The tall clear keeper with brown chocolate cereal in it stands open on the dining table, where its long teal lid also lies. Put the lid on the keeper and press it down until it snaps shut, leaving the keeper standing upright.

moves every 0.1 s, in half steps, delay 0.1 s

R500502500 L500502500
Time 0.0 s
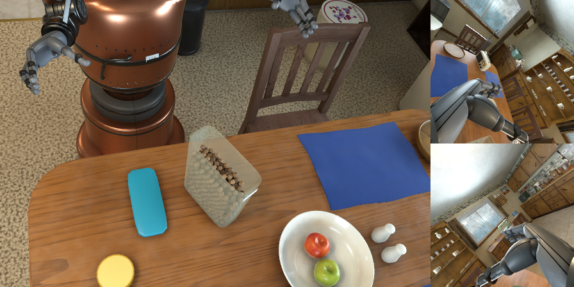C555 R450631374563490423422496437081t513490603i518589604m503590605r489590602e417572445 L560611410499497400407462502081t513510603i518411604m503411605r489410602e531559515

Rt500499500i500502500
Rt500493497i500508496m500505498r500502499
Rt499486492i500515491m500512493r500508496
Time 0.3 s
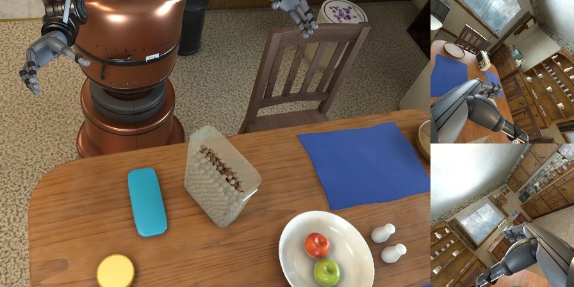C555 R450631374563490423422495437081t513488603i518590604m503591605r489590602e417572445 L560611410499497400408462502081t513510603i518411604m503411605r489410602e531559515

Rt500482488i500518488m500514491r500515490
Rt500486489i500516488m500513490r500516489
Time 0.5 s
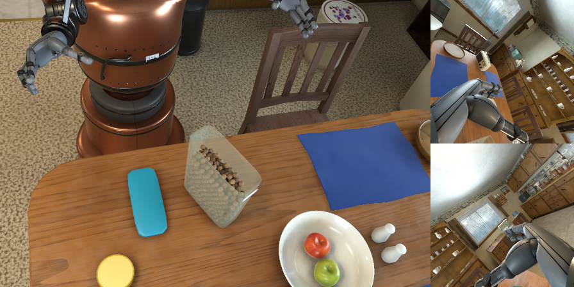C555 R450631374563490423422495437081t512477597i518600599m503600599r489598598e417572445 L560611410499497400408462502081t513510603i518411604m503411605r489410602e531559515

Ri500507493m500511491r500510492
Rt500497496i500506493r500508494
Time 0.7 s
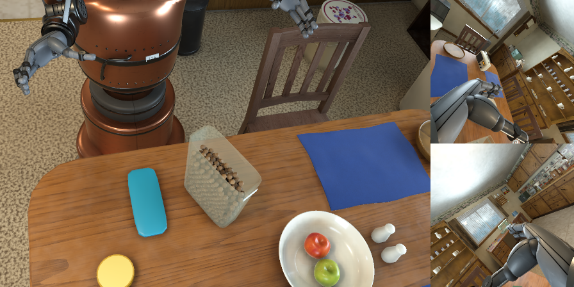C555 R450631374563490423422495437081t512470591i518607594m503607594r489607591e417572445 L560611410499497400408462502081t513510603i518411604m503411605r489410602e531559515

hold
Rt500500499i500501499m500499501r500501500
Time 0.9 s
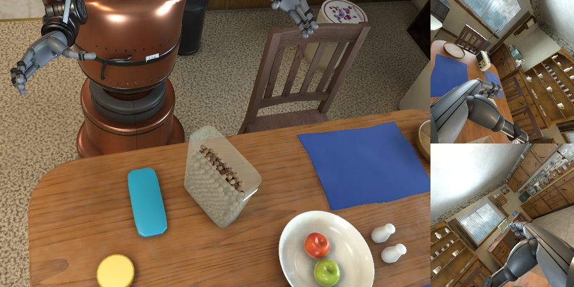C555 R450631374563490423422495437081t513469589i518609591m503610591r489610589e417572445 L560611410499497400407462502081t513510603i518411604m503411605r489410602e531559515

R503510500498498504500t500507507i500488509m500488509r500488509
R507524499495492512500t500512509
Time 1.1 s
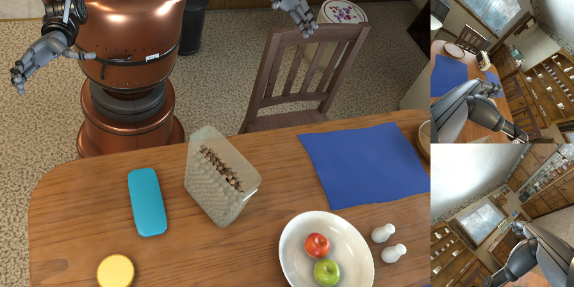C555 R450632374564491423423494437081t513471591i518607593m503607594r489608591e417573444 L560611410499497400407462502081t513510603i518411604m503411605r489410602e531559515

R513536497490488519500t500511508i500493505m500493506r500493504
R516544494488486523500t500506504i500498501r500496502
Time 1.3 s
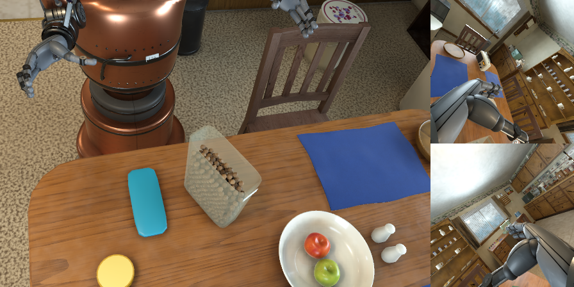C555 R452636374568493427426487434081t512479597i518599599m503600599r489600597e419576440 L560611410499497400407462502081t513510603i518411604m503411605r489410602e531559515

R519550495486484527500t500497499i500497502m500500499
R520552496484482528500t500494496i500498501m500498501
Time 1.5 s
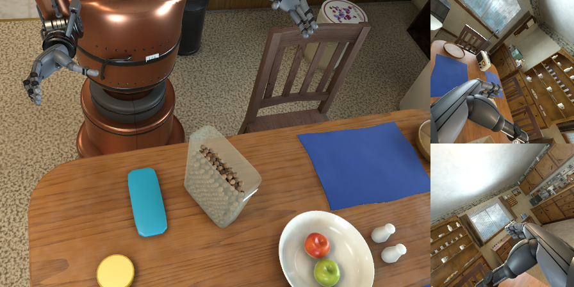C555 R454641373572496431432476430081t513480598i517598599m503600599r489598597e421581436 L560611410499497400408462502081t513510603i518411604m503411605r489410602e531559515

R519550495484482528500t500499499
R517548496484484528500t500503502
